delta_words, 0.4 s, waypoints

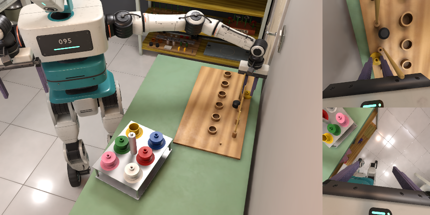R -489 739 805, 0 100 0, -98 0 -21, 128. L 414 1020 1096, 0 100 0, -95 0 32, 29. Base. Camera 1055, -1 72 70, 100 1 0

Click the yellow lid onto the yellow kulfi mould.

L left 1 up 8 close 18 B500500500
